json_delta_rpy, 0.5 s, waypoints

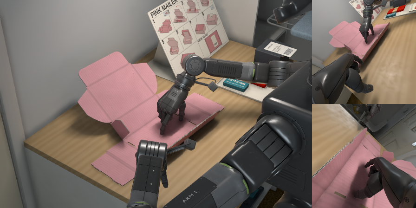R 507 -47 16, 8 0 -100, -1 100 0, 58, tips 15 -3 124, 15 97 125, 6 43 74, -10 40 66, -21 39 59. L 344 195 73, -7 -20 -98, -83 56 -6, 50, tips 15 -3 125, 16 -91 125, 6 -44 74, -10 -40 66, -22 -39 60. Base. Camera -302 944 1044, 54 -60 -59, -75 -67 0

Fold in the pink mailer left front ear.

{"right": {"position": {"x": -3.0, "y": -0.5, "z": -15.5}, "rotation": {"roll": -0.1, "pitch": 0.8, "yaw": -0.1}, "grip": 0.45, "thumb": {"thumb_x": 4.0, "thumb_y": 11.0, "thumb_z": 2.0}, "index": {"index_x": 1.0, "index_y": -3.0, "index_z": 1.0}, "middle": {"middle_x": 0.0, "middle_y": 0.0, "middle_z": 0.4}, "ring": {"ring_x": -0.1, "ring_y": 0.1, "ring_z": 0.3}, "little": {"little_x": -0.2, "little_y": 0.0, "little_z": 0.3}}, "left": {"position": {"x": 16.8, "y": -3.6, "z": -26.4}, "rotation": {"roll": -0.2, "pitch": 0.1, "yaw": -0.3}, "thumb": {"thumb_x": -0.1, "thumb_y": 0.1, "thumb_z": 0.0}, "middle": {"middle_x": 0.0, "middle_y": 0.0, "middle_z": 0.5}, "ring": {"ring_x": -0.1, "ring_y": -0.2, "ring_z": -0.6}, "little": {"little_x": 0.4, "little_y": 0.0, "little_z": -0.1}}, "base": {"forward": -0.2, "left": -0.1, "turn_left": 0.0}}
